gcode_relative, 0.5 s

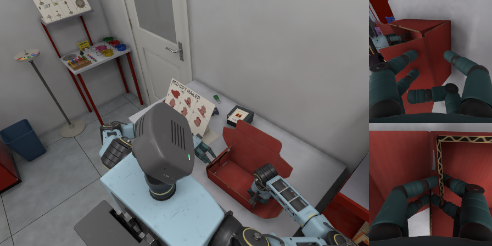R 430 -148 27, 14 -1 -99, 7 100 0, 0, tips 18 6 122, 19 19 131, -19 7 124, -19 -7 125. L 427 133 90, 6 -81 -59, 25 58 -77, 40, tips 18 28 131, 19 -28 131, -19 -28 131, -19 -21 85. Base. Camera -106 -262 991, 50 51 -70, 64 -76 -8

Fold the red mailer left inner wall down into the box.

T1 G91 G1 X0.0 Y-0.3 Z-0.1
T2 G91 G1 X5.5 Y-31.8 Z-11.6 A14.9 B-1.8 C3.5 S40.8
T2 M100 (index) 0.0 1.8 -1.2
